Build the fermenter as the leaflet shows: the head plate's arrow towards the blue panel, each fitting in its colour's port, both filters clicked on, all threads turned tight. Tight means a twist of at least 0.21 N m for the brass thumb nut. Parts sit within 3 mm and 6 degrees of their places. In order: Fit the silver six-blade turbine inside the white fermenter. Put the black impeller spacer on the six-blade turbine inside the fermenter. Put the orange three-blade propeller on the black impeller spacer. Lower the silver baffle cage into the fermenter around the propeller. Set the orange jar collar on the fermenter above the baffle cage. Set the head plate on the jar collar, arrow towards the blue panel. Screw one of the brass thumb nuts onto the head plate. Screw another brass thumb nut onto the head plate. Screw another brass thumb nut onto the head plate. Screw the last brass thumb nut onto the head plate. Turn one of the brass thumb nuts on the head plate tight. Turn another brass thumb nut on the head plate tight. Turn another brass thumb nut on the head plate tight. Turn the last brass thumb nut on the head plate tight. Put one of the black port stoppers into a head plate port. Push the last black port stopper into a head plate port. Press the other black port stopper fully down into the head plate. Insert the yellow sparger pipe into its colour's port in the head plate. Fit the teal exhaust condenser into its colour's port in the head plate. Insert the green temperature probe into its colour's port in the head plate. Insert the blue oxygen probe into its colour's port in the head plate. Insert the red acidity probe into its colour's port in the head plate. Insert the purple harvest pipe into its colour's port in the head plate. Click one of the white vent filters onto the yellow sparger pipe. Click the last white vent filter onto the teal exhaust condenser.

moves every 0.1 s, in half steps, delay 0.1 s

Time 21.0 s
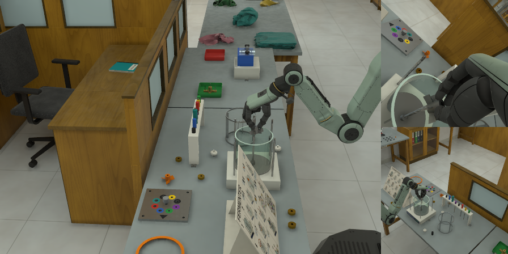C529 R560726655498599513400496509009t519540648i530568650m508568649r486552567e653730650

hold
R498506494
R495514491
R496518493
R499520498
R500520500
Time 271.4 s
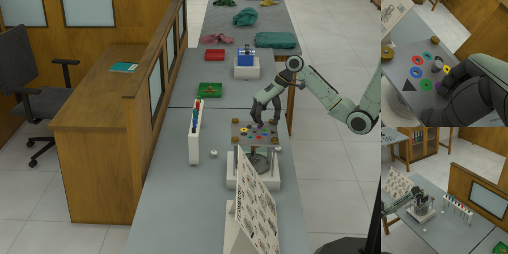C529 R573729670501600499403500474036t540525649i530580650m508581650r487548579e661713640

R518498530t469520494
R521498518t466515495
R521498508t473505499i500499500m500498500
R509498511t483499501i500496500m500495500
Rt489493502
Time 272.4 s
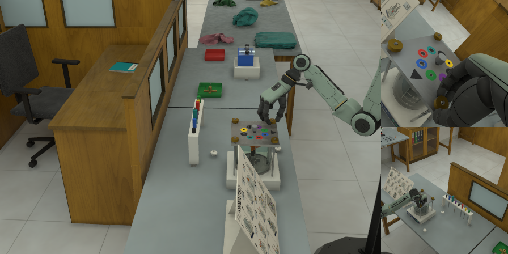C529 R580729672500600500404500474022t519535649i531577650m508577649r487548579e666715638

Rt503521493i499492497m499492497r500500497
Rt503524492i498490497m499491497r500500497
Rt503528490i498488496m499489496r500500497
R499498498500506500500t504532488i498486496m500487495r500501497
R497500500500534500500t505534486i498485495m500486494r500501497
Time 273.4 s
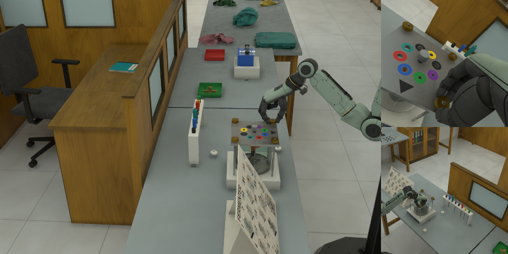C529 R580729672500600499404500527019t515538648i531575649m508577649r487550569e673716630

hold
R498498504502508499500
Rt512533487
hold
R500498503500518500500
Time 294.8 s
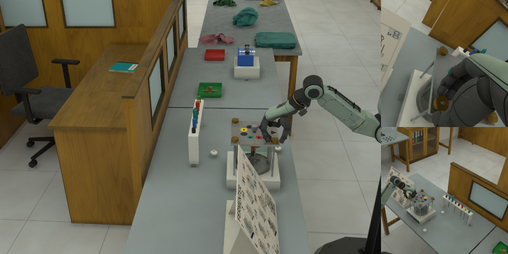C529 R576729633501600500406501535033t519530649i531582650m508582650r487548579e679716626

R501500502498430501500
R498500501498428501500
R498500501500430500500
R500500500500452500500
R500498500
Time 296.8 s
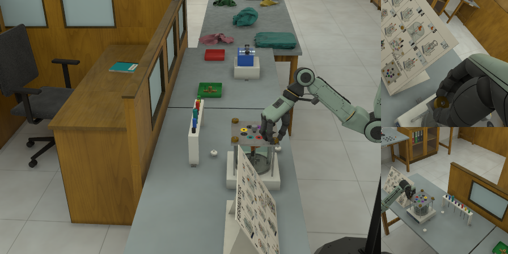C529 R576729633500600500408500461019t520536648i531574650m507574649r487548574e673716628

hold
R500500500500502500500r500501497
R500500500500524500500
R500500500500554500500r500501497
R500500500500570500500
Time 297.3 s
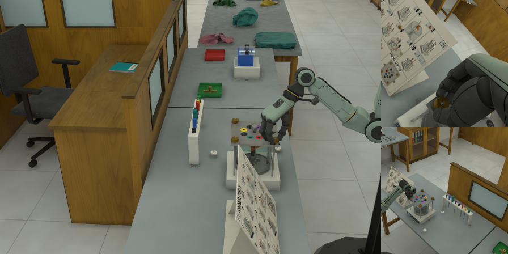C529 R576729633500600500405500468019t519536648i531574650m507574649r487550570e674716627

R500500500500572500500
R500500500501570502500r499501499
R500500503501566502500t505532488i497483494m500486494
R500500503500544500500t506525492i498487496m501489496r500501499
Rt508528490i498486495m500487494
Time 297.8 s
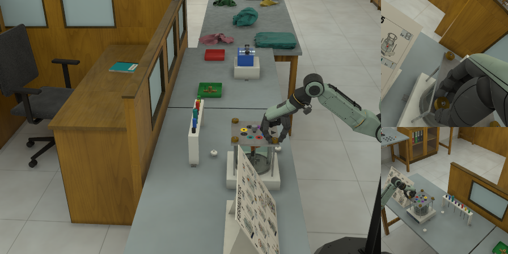C529 R576729633500600500405500532019t516536648i531573650m507575650r486551568e680716625

Rt510531489i497485494m500484493
Rt510535487i497484494m499483492
R500500503500504500500t510535487
R500500503502530499500t511535487
R500500503502558499500i496484494
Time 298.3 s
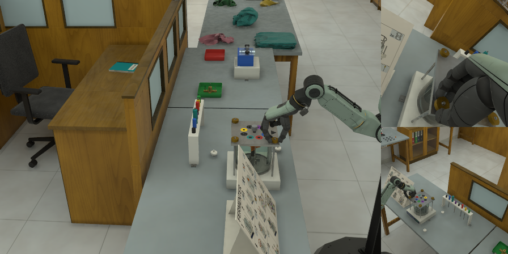C529 R576729633499600500408500539019t515536648i532572650m508576650r487552567e680716625

R500500503500566500500
R500500503500544500500t513534487i495483494
hold
Rt517534486i495483493
hold
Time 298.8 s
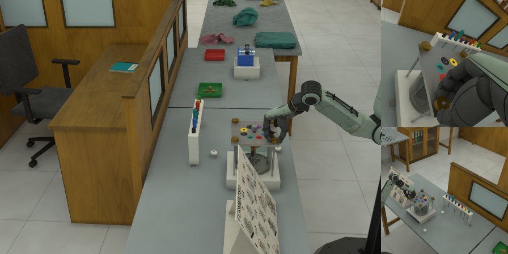C529 R576729633499600500430499571018t512537648i532572650m508575649r487552567e674716625

R501500504499508498500
R501500504499538498500t517534487
R500500503499570498500
R500500503502562499500t518534487i495481493
R500498500502528499500
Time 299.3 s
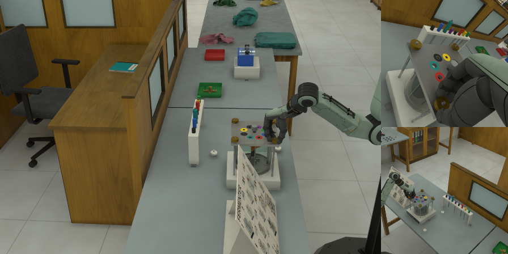C529 R576729633499600500451500587018t513537648i532574650m508574649r487552567e668716623

R501498502500508497500
hold
Rt512532488i497483493m499486494
R501500502t505515496i499492497m500493497
Rt499500500i499500500m501500500
Rt500499500i500501500m500501500
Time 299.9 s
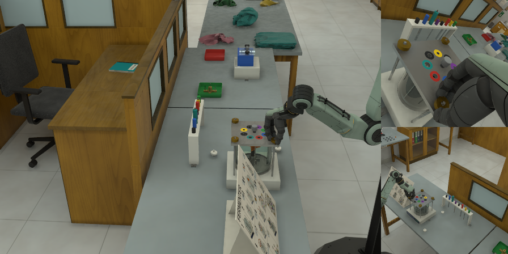C529 R576729633500600501461499592020t518535649i531573650m508575649r487552567e665715622

hold
Rt501500500i500501500m499501500
Rt501499500i499502500m500502500
Rt501496500i499506500m500506500r500499502
Rt501495499i499508499m501506500r500498506
Rt501497500r500497509
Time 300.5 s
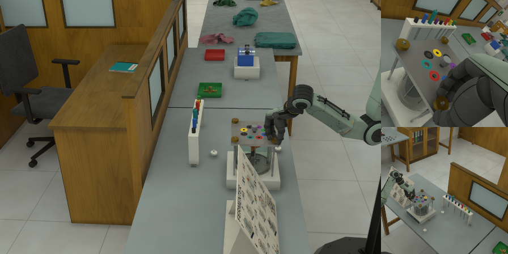C529 R576729633500600500462500593027t518532649i530578650m507579650r487551567e665715622

Rt501500500i501502500m501501500r500497508
R500500500500474500500r500499506
R500500500500436500500r500500504
R503500500498418501500i500499500
R503498500498420501500
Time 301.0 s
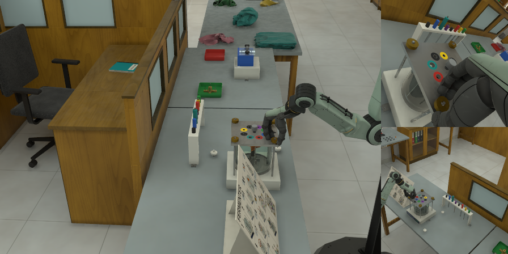C529 R576729633501600501443500582034t519530649i531583650m508583650r487548578e670716624

R500498500498424501500
R497500500500428500500
R500500500501430502500
R500500500498430501500
R501498502498442501500
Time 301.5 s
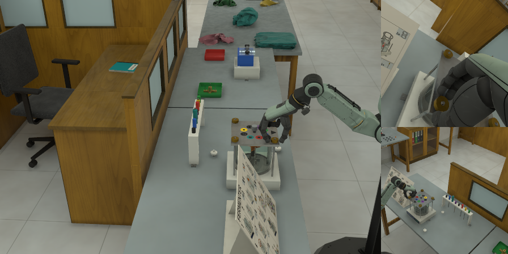C529 R576729633501600501403501524033t520530649i531582650m508582650r487548579e680716626

R501498502498470501500
hold
R499502498
Rt500503500i500496500m500497500
Rt500505500i500494500m500495500
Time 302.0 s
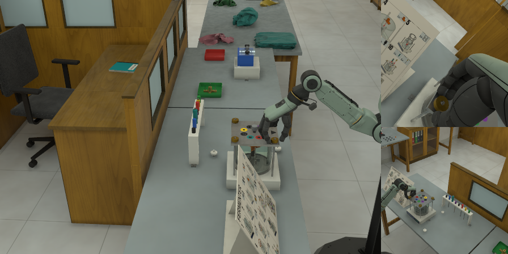C529 R576729633500600500400500498033t520530649i531582650m508582650r487548579e679716626

Ri500494500
Rt500504500i500494500m500495500
Rt500499500i500494500m500495500
Ri500499500m500495500
Rt501511497i499494498m499496498r500500499
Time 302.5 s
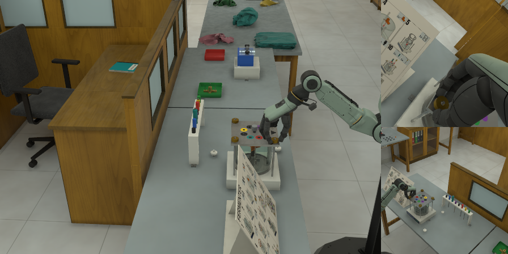C529 R576729633500600500400500498023t520533649i531575651m509576650r487548579e679716626

Rt502526492i498488495m499491495r500500497
Rt503532489i497485494m499488494r500500496
Rt502525492i498488496m500491496
Rm500490496r500500497
Ri498487496r500500497
Rr500500497
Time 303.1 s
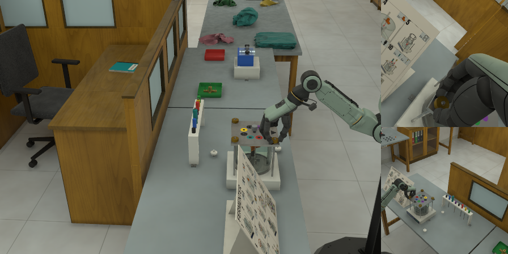C529 R576729633500600500400500498020t519536648i531574650m508575649r487548575e679716626

R500498500r500501497
Rr500501497
R500498500500514500500
R500498500500542500500r500501497
R500500500500562500500
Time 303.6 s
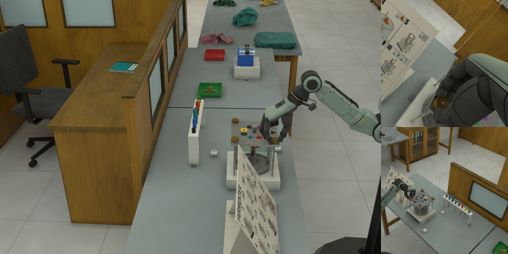C529 R576729633500600500400500502020t519536648i531574650m508575649r487549570e679716626

R500500503501570502500
R500498503502572499500t509527491i497487495m499486494r500502499
R500498503502574499500t513530490i497486495m498484493
R500498503500558500500t515533488i496484494m498482492
R500498500500528500500t516533487m499485493
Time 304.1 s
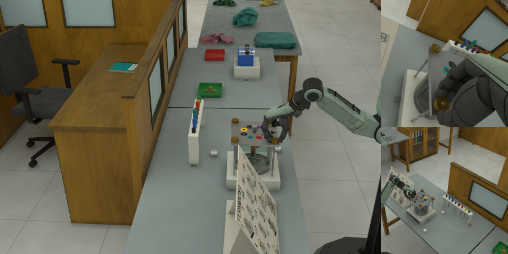C529 R576729633500600500421500561018t512537647i532573650m508575649r487552568e676716625

hold
Rt516533488i496483494m500486494
hold
R498500501500520500500t516533487i496482493
R498500501500556500500
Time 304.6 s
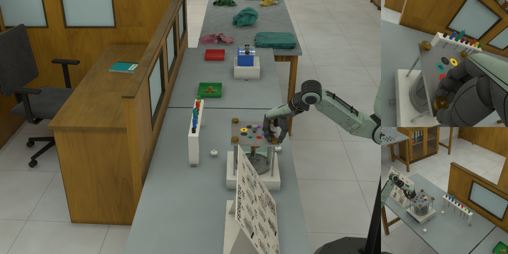C529 R576729633500600500429500570018t513537648i532573650m508574649r487552568e674716625

R500500500502574499500t517534487i495482493
R497498497502550499500
R495498497t519533487i495480492m500490496
R496498498499504498500
Rt522533487i495479492m500491496
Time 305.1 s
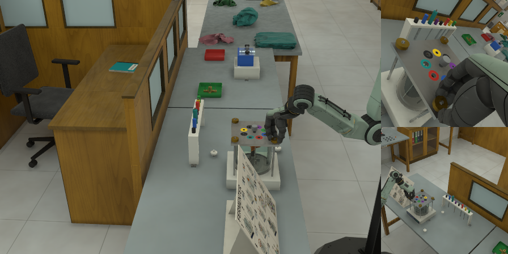C529 R577729633500600501462499592015t511538647i532574650m507571648r487552568e666715622

hold
Rt517524493i496485495m499493497
Rt505507499i500495499m500498500
Rt498500500i501500500m500503501
Rt498499500i501500500
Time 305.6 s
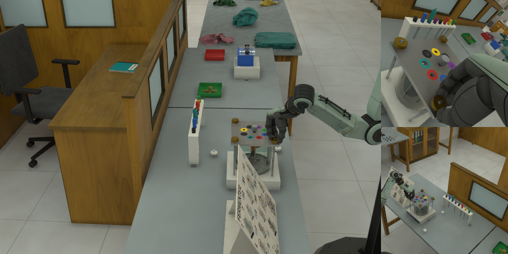C529 R577729634500600500462500593015t513538648i531576651m507568647r487552568e665715622

R493500495i501500499m500503500
Rt501500499i501500499m500502500
Rt502497499i501503499m500504500
Rt505493500i500507500m501509501r500498504
Rt508491501i499508500m501512501r500497507
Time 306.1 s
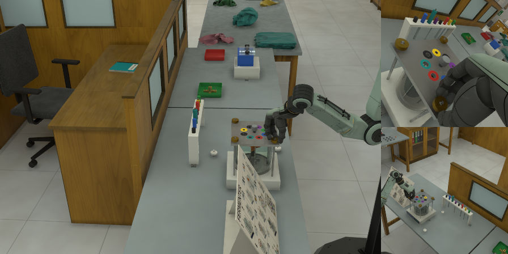C529 R577729633500600500463500593021t510535647i532577650m507574648r487552568e665715622

Rt508494501i498505500m501510501r500497508
Rt505498501i499501500m500503501r500499507
Rt502501501r500500505
R500498500i500499500
R500492500r500500502
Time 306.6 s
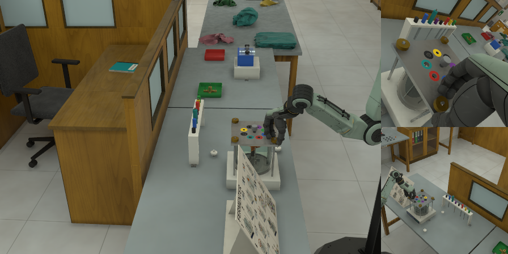C529 R576729633500600500462500593038t519528648i531584650m508585650r487549578e664715622

R500486500
R498480501
R498480501501498502500
R498488501
R500496500
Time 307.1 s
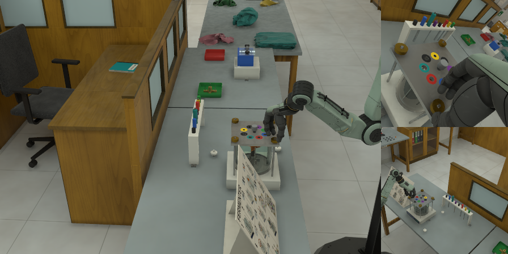C529 R576725633500600501462499592036t519529649i531584650m508584650r487549580e663715622

hold
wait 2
R498498501t500501500
R487482509500496500500t500504500i500496500m500496500
R470466518500490500500t501509498i499496499m500496499r500500499
R448464532500482500500t500501500i500499500m500499500r500499500
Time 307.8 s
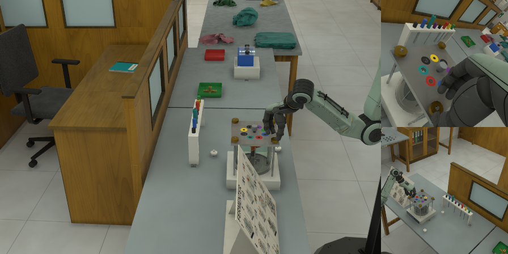C529 R575723634499600501460499592034t519530649i531583650m508583650r487549580e661714621

R429470546500478500500t500504499i500498499m500498499
R420476554501476502500t501512497i499494499m500494498r500500498
R418480555501474502500t500499500i500501500m500499500r500501500
R418482555503474503500t501506499i500497500m500497500r500501499
R415484555503476503500t499491502i501503501m500503501r500500502
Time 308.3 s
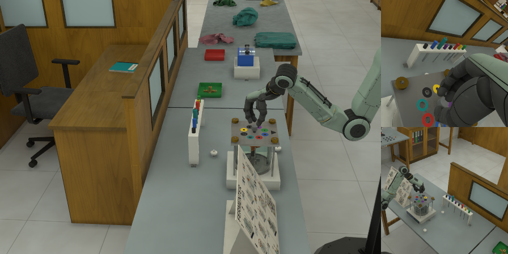C529 R556715646500600501442499582017t520541647i530577649m508577648r487549578e646710625

R417486554503476503500m500502501
R415486555503474503500
R415488555501474504500
R417488554501476504500
R417488554501476504500
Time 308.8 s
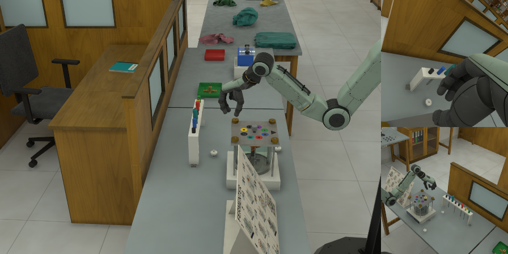C529 R533711661499600502425498566028t519532648i531580650m508580650r487549580e630703633

R415490555501474504500
R415498555501474504500
R418506555501476504500
R421520553501476504500
R427534548501476507500
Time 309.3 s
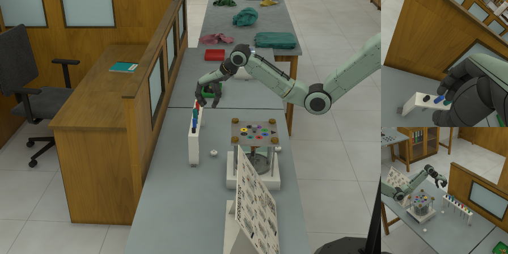C529 R510710676497600502411496546029t519532649i531580650m508580650r487549580e616691644

R444556536501476507500
R461572526501478504500
R479568513501484504500
R493554504500492503500
R500532500500496503500
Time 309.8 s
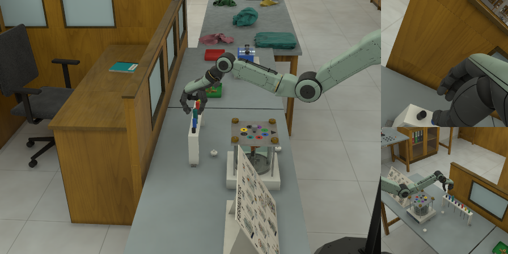C529 R496724685494600502404494527029t519532649i531580650m508580650r487549580e610683651

hold
R502502499
hold
hold
hold
